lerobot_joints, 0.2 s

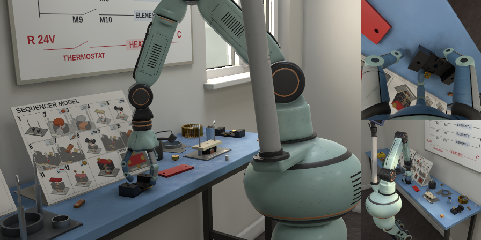R joints -35 29 123 -12 22 -56, 312 233 28, 0 0 -100, -20 98 0, 71, tips 0 -44 146, 37 21 147, -37 22 147. Torso joints 279. Base. Camera -560 1165 445, 60 -77 -19, -79 -61 -4
{"j1.pos": -34.8, "j2.pos": 29.1, "j3.pos": 123.1, "j4.pos": -12.2, "j5.pos": 22.0, "j6.pos": -55.8, "grip.pos": 50, "thumb_x.pos": 0.0, "thumb_y.pos": -43.6, "thumb_z.pos": 146.3, "index_x.pos": 37.5, "index_y.pos": 21.5, "index_z.pos": 146.6, "middle_x.pos": -37.4, "middle_y.pos": 21.6, "middle_z.pos": 146.6, "t1.pos": 278.6, "forward.pos": 0.0, "left.pos": 0.0, "turn_left.pos": 0.0}

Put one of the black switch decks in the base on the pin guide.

{"j1.pos": -34.7, "j2.pos": 29.9, "j3.pos": 123.1, "j4.pos": -12.6, "j5.pos": 21.2, "j6.pos": -55.4, "grip.pos": 50, "thumb_x.pos": 0.0, "thumb_y.pos": -43.8, "thumb_z.pos": 146.3, "index_x.pos": 37.2, "index_y.pos": 22.0, "index_z.pos": 146.7, "middle_x.pos": -37.5, "middle_y.pos": 21.4, "middle_z.pos": 146.7, "t1.pos": 278.6, "forward.pos": -0.1, "left.pos": 0.2, "turn_left.pos": 0.0}
